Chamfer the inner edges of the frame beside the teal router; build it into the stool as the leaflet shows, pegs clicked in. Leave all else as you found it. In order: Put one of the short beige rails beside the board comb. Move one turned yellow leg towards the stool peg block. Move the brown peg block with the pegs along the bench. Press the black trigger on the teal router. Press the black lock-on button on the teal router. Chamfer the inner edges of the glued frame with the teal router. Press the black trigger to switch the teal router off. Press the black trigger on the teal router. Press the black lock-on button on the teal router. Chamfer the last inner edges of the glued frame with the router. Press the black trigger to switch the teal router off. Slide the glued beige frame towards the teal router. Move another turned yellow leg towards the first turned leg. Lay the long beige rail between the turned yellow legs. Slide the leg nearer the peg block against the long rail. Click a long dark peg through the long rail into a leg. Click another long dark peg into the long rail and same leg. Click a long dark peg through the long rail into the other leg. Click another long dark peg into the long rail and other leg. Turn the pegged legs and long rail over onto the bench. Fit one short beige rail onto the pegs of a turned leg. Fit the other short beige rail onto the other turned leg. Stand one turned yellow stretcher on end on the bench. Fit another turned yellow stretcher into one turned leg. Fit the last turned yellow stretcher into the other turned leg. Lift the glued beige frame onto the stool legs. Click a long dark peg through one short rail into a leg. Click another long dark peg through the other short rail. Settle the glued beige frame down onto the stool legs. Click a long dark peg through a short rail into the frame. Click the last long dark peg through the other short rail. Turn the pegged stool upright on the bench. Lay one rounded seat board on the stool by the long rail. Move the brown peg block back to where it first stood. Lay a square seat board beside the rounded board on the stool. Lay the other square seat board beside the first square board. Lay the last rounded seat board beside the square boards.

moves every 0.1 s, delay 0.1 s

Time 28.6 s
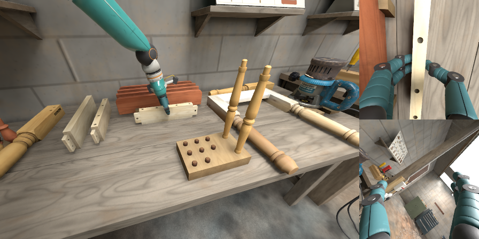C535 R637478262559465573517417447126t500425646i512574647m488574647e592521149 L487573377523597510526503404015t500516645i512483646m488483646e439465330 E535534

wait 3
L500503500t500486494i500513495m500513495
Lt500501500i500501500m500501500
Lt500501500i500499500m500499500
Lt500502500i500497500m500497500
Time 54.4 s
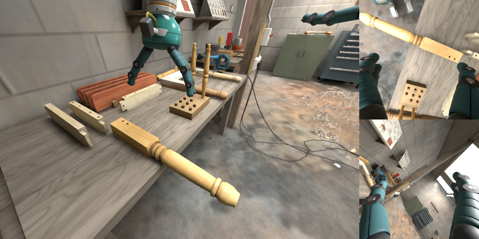C535 R586478341499465594542415469126t500425646i512574647m488574647e622520224 L489530332491599486405495529126t500585640i512417641m488417641e442457290 E497535

B500477515
L500500500 B500473518
B500471521
B501468523
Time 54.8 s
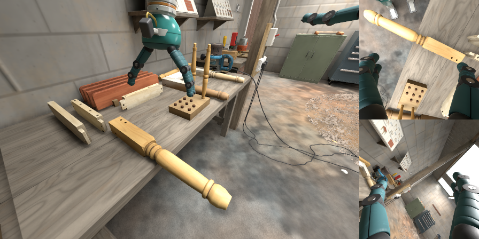C535 R586478341499465594542415469126t500425646i512574647m488574647e621520224 L489530332491599486405495529126t500585640i512417641m488417641e441457290 E497535

B501466524
B501465526
B500464526
B500464526
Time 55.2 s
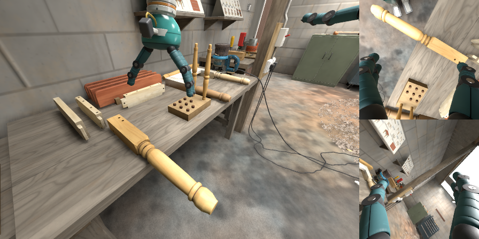C535 R586478341499465594542415469126t500425646i512574647m488574647e621520224 L489530332491599486405495529126t500585640i512417641m488417641e441457290 E497535

B501466525
B501468523
B500469522
B500473520
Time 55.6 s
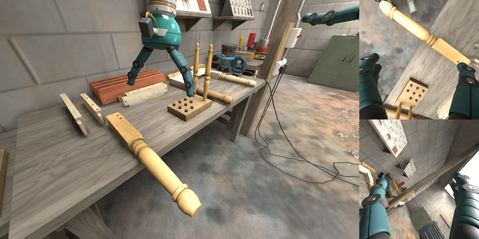C535 R586478341499465594542415469126t500425646i512574647m488574647e621520224 L489530332491599486405495529126t500585640i512417641m488417641e441457290 E497535

B500476517
B500480514
B500485511
B500490507
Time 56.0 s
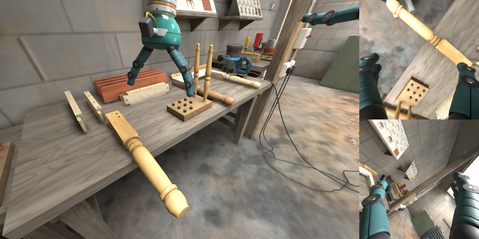C535 R586478341499465594542415469126t500425646i512574647m488574647e621520224 L489530332491599486405495529126t500585640i512417641m488417641e441457290 E497535

B500495504
B501497503
B502494506
B504488513
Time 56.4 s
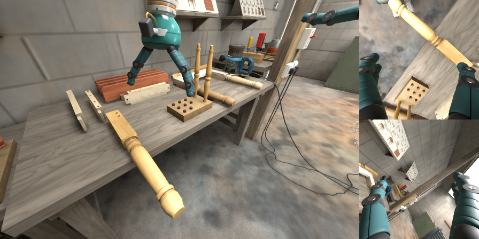C535 R586478341499465594542415469126t500425646i512574647m488574647e621520224 L489530332491599486405495529126t500585640i512417641m488417641e441457290 E497535

B505481519
B507475525
B509471529
B510469532
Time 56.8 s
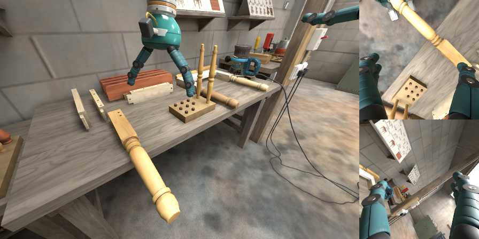C535 R586478341499465594542415469126t500425646i512574647m488574647e621520224 L489530332491599486405495529126t500585640i512417641m488417641e441457290 E497535

B510467534
B510466535
B510467534
B510469532
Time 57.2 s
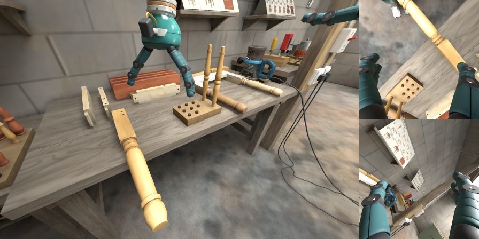C535 R586478341499465594542415469126t500425646i512574647m488574647e621520224 L489530332491599486405495529126t500585640i512417641m488417641e441457290 E497535

B509472529
B508477525
B506482519
B504487513
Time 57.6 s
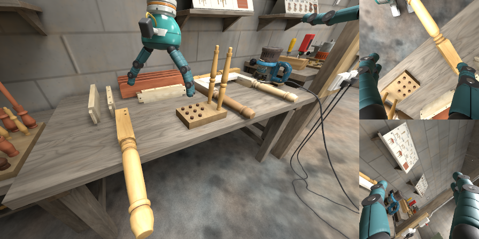C535 R586479341499465594542415469126t500425646i512574647m488574647e621520224 L489530332491599486405495529126t500585640i512417641m488417641e441457290 E497535

B501493507
B501497504
B505494507
B512488515
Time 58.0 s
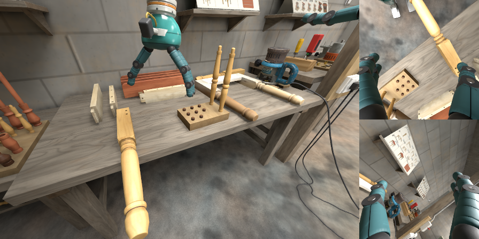C535 R586478341499465594542415469126t500425646i512574647m488574647e621520224 L489530332491599486405495529126t500585640i512417641m488417641e441457290 E497535

B518481524
B523475530
B526470534
B529468538
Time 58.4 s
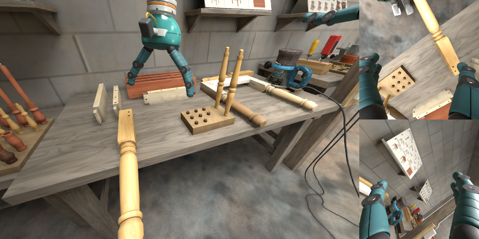C535 R586478341499465594542415469126t500425646i512574647m488574647e621520224 L489530332491599486405495529126t500585640i512417641m488417641e441457290 E497535

B530468539
B529469538
B527471536
B524474532
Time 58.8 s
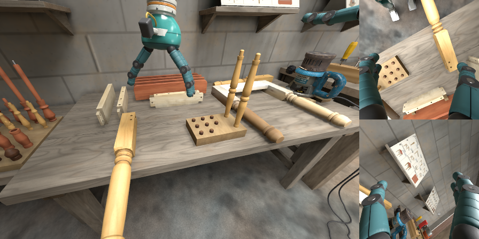C535 R586479341499465594542415469126t500425646i512574647m488574647e621520224 L489530332491599486405495529126t500585640i512417641m488417641e441457290 E497535

B520478527
B515483520
B509490512
hold
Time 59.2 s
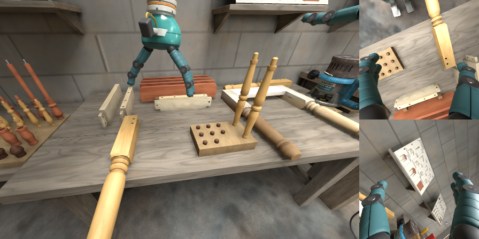C535 R586479341499465594542415469126t500425646i512574647m488574647e621520223 L489530332491599486405495529126t500585640i512417641m488417641e441457290 E497535

hold
hold
hold
hold
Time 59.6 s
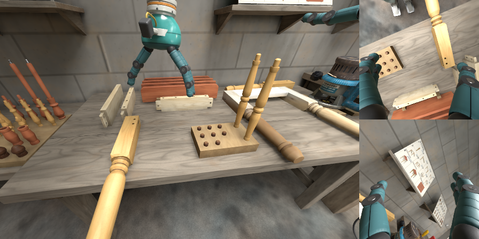C535 R586478341499465594542415469126t500425646i512574647m488574647e621520224 L489530332491599486405495529126t500585640i512417641m488417641e441457291 E497535

hold
hold
hold
R500506501499500500500e491513499 L500506499499500500500e497512502
R500517502498500500500e478533497 L500517499498500500500e491534507
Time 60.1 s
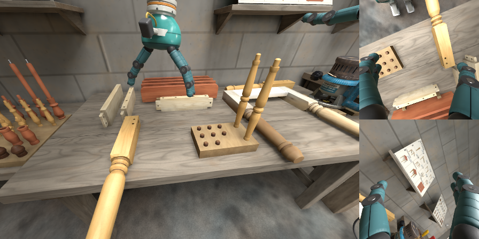C535 R586478341499465594542415469126t500425646i512574647m488574647e621520224 L489530332491599486405495529126t500585640i512417641m488417641e441457290 E497535

R499527503498500500500e472547497 L500527498498500500500e487551511
R499526502499500500500e472548499 L499527500e487553511
R500523500e474544499 L500524501e490550509
R500519498e482536501 L500518501e493541507
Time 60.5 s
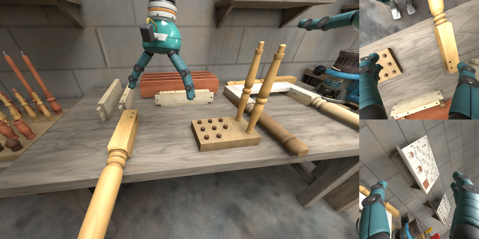C535 R586481343499468595543414472126t500425646i512574647m488574647e610529223 L489533332491598483405496530126t500585640i512417641m488417641e436468295 E497535

R500516499e488531503 L500516500e494536507
R500514500501500500500e489530504 L500515500501500500500e496535506
R499513499502500500500e488530505 L500513501e498536504
R499507499e491527508 L500507501501500500500e499532504
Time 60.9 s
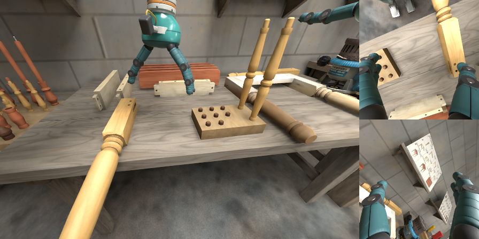C535 R586477344499467595542414471126t500425646i512574647m488574647e604532225 L489529334491598485404496529126t500585640i512417641m488417641e433474299 E497535

R500500499501500500500e492517507 L500500501e501519502
Re494506503 L500497501501500501500e502506500
R500499500
hold
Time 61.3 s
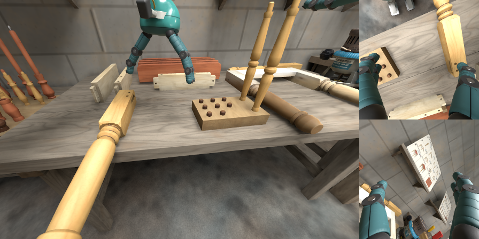C535 R586471344499465594542415469126t500425646i512574647m488574647e600534229 L489523335491599486404495529126t500585640i512417641m488417641e433476301 E497535

hold
L511507505501505494500e501497501
L524512511502510488500e505498501
L534513514504515485500e511504500
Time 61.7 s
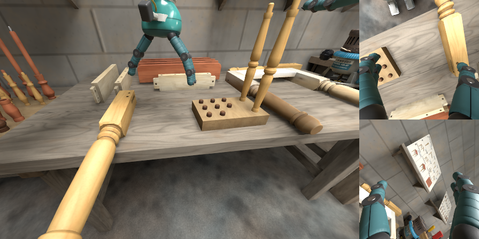C535 R586472344499465594542415469126t500425646i512574647m488574647e600534229 L491525336494599487405498532126t500585640i512417641m488417641e434476301 E497535

L542514514506520483500e516509499
L543512511507523485500
L543510505508524488500
L542508498508526491500
